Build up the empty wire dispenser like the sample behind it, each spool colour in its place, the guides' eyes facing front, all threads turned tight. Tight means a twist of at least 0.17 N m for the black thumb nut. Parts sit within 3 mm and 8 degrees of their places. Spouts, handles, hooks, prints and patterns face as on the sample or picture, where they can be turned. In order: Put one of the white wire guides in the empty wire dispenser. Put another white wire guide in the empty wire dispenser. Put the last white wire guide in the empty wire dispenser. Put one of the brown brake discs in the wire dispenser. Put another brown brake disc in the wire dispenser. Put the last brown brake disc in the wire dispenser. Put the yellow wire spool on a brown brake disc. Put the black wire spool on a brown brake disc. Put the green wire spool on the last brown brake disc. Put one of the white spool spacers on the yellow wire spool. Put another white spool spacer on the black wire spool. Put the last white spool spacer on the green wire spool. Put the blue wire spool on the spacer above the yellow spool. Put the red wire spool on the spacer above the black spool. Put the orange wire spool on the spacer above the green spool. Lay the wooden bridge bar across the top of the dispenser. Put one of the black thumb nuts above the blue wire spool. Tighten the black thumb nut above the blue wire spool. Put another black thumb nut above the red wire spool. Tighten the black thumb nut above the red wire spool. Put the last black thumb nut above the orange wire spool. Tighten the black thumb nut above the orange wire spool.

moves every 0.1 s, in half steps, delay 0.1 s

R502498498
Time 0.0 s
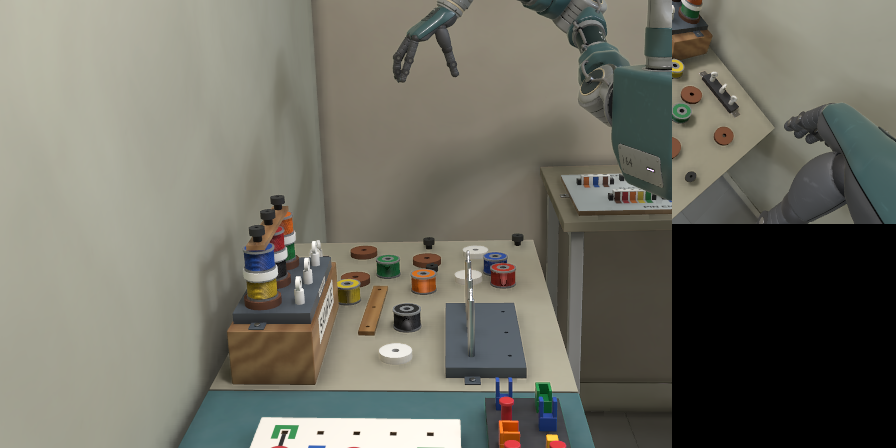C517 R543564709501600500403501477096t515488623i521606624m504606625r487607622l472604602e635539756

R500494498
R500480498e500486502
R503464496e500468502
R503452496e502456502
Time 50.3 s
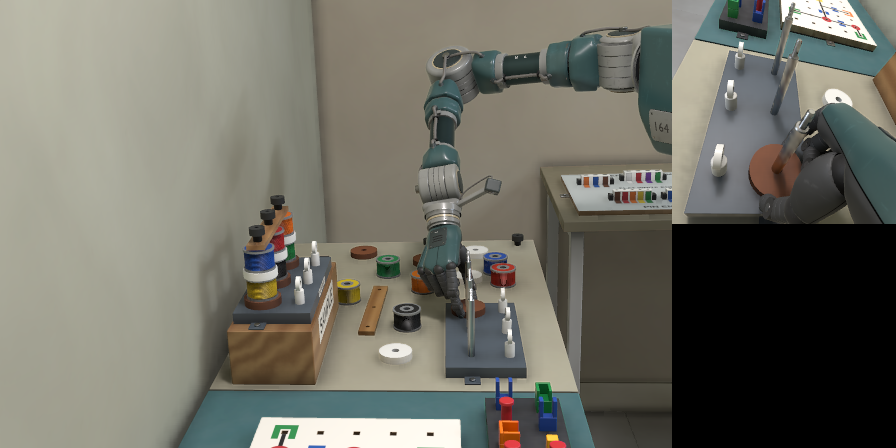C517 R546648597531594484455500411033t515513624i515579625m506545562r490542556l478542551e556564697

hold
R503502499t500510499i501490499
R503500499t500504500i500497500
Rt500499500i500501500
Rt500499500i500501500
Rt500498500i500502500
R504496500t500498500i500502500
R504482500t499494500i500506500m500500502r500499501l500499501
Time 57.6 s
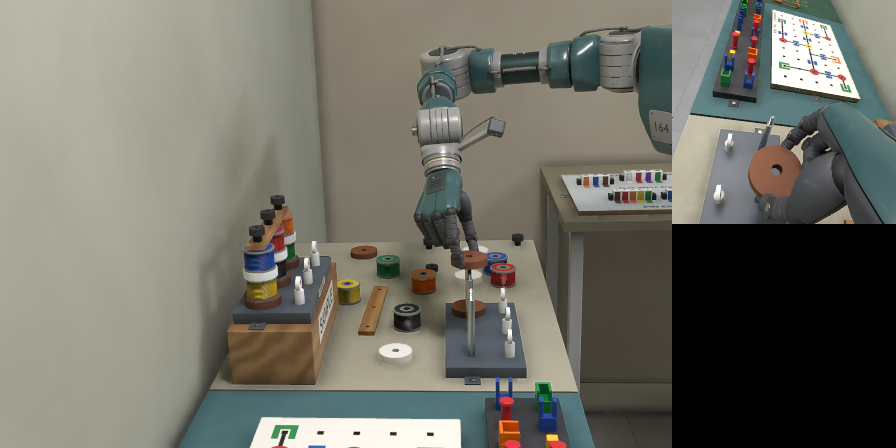C517 R544619575530594484455500411033t515514624i515579626m506545563r490543556l478542551e551561686

hold
R503506499
R502514501501500498500
R502520501
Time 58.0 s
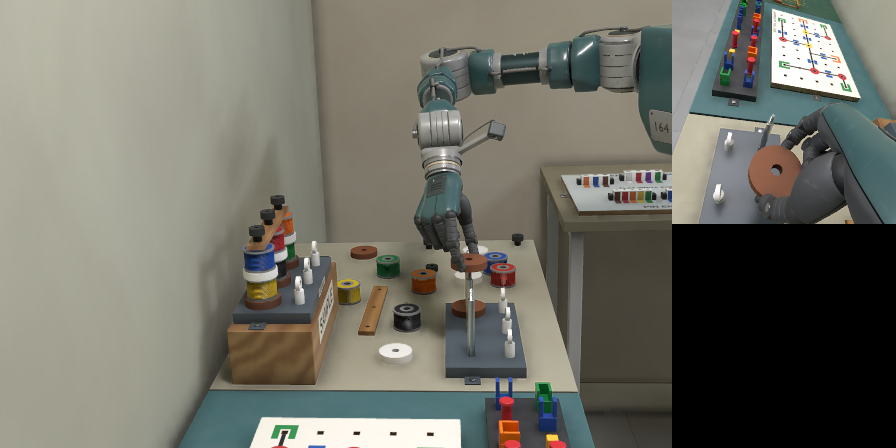C517 R544620576530594484455499411033t515514624i515579626m506545563r490543556l478542551e551561686

R503522499
R504524500
R503526499
R503532499
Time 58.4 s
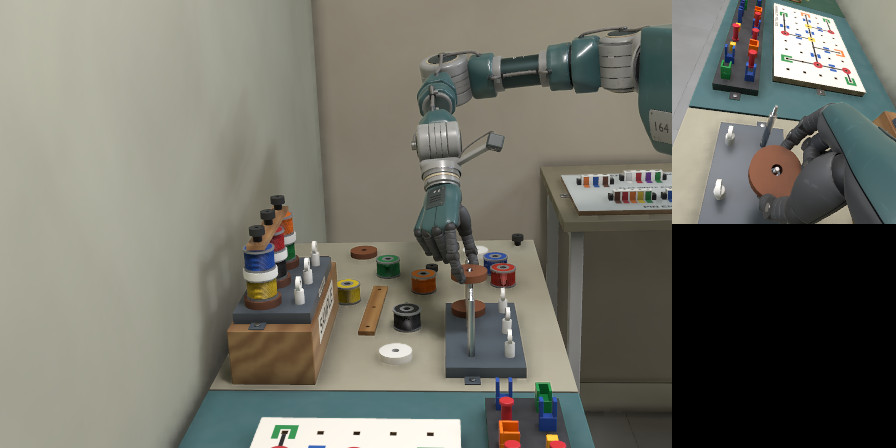C517 R544625576531594484455500411033t515514624i515579626m506545563r490543556l478542551e551564685

R503542499
R503556499
R503568499e501528487
R503570499e501528487
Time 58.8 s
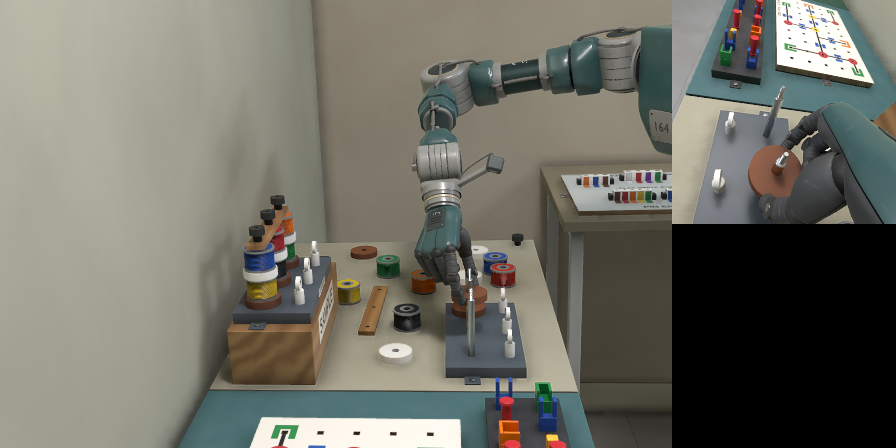C517 R544635576531594484455500411033t515514624i515579626m506545563r490543556l478542551e551568684

R503564499e501530486
R503550499
R503532499
R503514499
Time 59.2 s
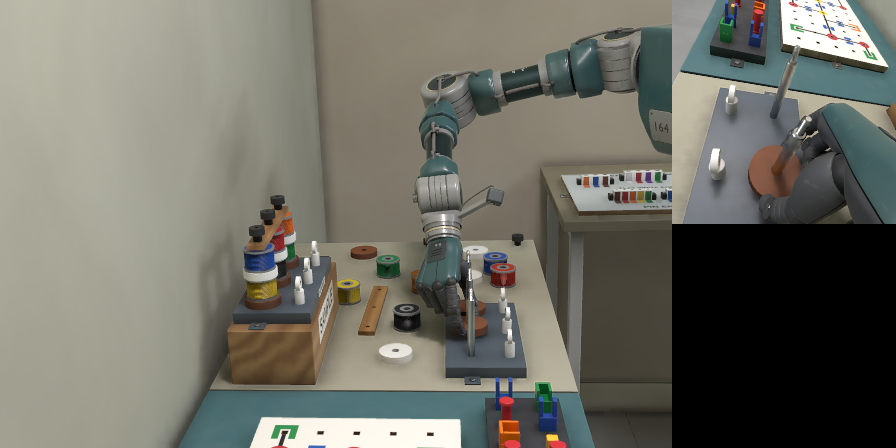C517 R544647576531594484455500411033t515514624i515578626m506545563r490543556l478542551e551574682

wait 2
Rt500507499i500493499
R502500501t500501500i500500501
Rt500499500i500501500
Rt500499500i500502500
R503498499t500498500i500502499
R503494499t500497500i500503500
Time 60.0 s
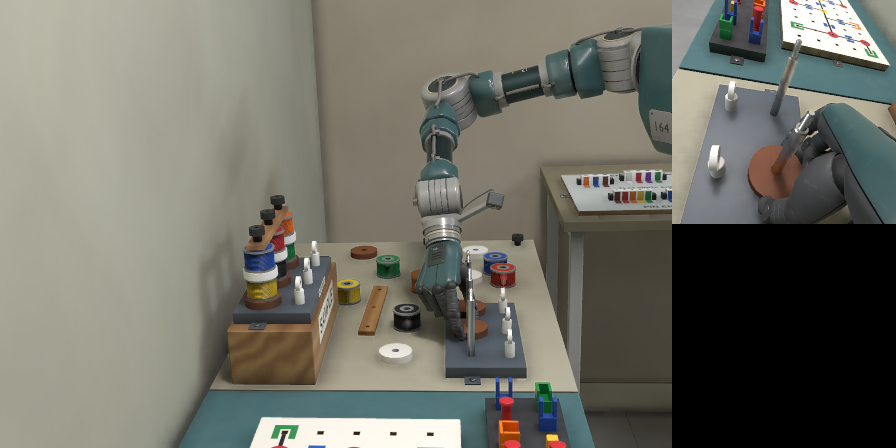C517 R544648576531594484455500411036t515512624i515580626m506545563r490543556l478542551e551575681

R503480499t500491500i500508500m500499504r500499502l501498502
R503464499i500509500m500498507r500498506l500499503
R504444500t500495500m500498507r500499505l501498506
R504426501m500500506r500499503l500499504
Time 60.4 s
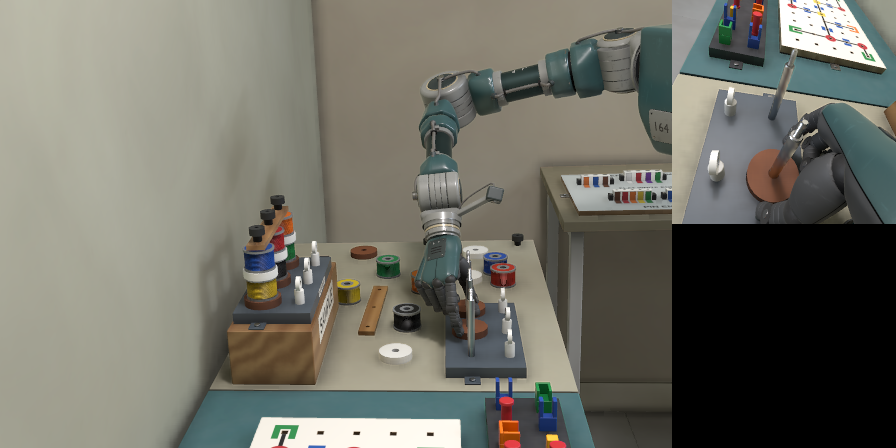C517 R544645576531594484455500411046t515505624i515588626m506544567r490542558l478541553e551573682

R501408509m500500505r500500502e499454519
R496400520500502500500r500500502l500500502e504448529
R488412541r500500502
R482432562500504500500r500500502
